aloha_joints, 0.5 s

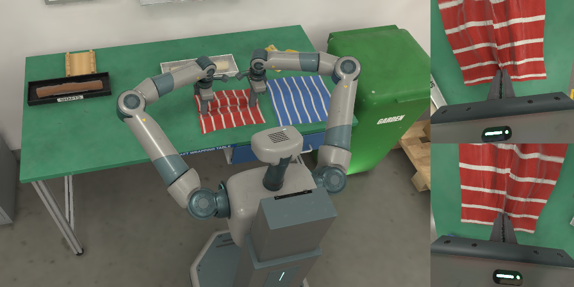R joints 122 27 -108 100 -63 83 -23, 572 -105 874, 1 0 -100, 100 0 1, 3. L joints 116 30 -99 101 -68 90 -20, 570 119 874, 0 0 -100, -100 0 0, 4. Torso joints 444. Base. Camera -575 408 2195, 58 -18 -80, -23 -97 5
[2.020, 0.522, -1.727, 1.771, -1.184, 1.563, -0.350, 0.03, 2.123, 0.467, -1.878, 1.753, -1.103, 1.450, -0.393, 0.02, 0.444, 0.000, 0.000, 0.000]

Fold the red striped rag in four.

[2.047, 0.517, -1.708, 1.739, -1.152, 1.603, -0.368, 0.05, 2.148, 0.464, -1.859, 1.721, -1.073, 1.492, -0.411, 0.00, 0.444, 0.000, 0.000, 0.000]
